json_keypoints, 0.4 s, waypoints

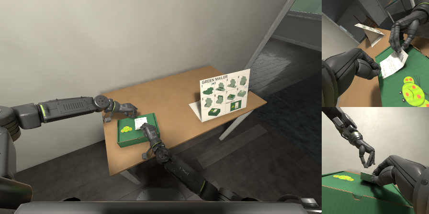R 449 112 109, 56 64 -52, 68 0 73, 0, tips 10 36 104, 15 43 104, 3 44 105, -9 36 47, -18 35 42. L 519 168 131, 7 -19 -98, -36 91 -21, 0, tips 11 -34 104, 19 -40 105, 4 -41 105, -11 -42 102, -24 -75 92. Base. Head 0 49. Camera 132 1 663, 66 0 -75, 0 -100 0
{"right": {"points": [381.7, 34.9, 171.5, 442.2, 112.1, 101.5, 455.8, 112.0, 116.2], "thumb": [10.2, 35.7, 103.6], "index": [15.4, 42.7, 104.1], "middle": [3.0, 44.0, 104.8], "ring": [-8.8, 35.8, 46.7], "little": [-18.4, 35.4, 42.2]}, "left": {"points": [510.1, 191.7, 248.3, 515.5, 177.4, 128.8, 522.7, 159.2, 133.0], "thumb": [11.4, -34.1, 103.5], "index": [18.6, -40.5, 104.9], "middle": [3.8, -41.3, 105.0], "ring": [-10.6, -41.7, 101.8], "little": [-23.8, -75.4, 91.6]}, "base": [0.0, 0.0, 0.000], "head": [0.000, 0.851]}

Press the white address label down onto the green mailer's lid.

{"right": {"points": [381.9, 34.1, 170.5, 442.1, 111.8, 101.0, 455.6, 111.9, 115.7], "thumb": [15.1, 56.6, 93.3], "index": [16.7, 29.5, 97.9], "middle": [4.4, 34.7, 99.4], "ring": [-8.5, 35.6, 47.0], "little": [-17.8, 34.7, 42.8]}, "left": {"points": [507.5, 163.3, 220.3, 512.4, 149.0, 100.8, 519.2, 130.2, 105.1], "thumb": [11.8, -38.7, 102.3], "index": [18.9, -41.6, 104.9], "middle": [3.5, -40.5, 104.8], "ring": [-10.7, -42.9, 102.1], "little": [-23.5, -75.1, 91.3]}, "base": [-0.1, 0.3, 0.000], "head": [-0.001, 0.851]}
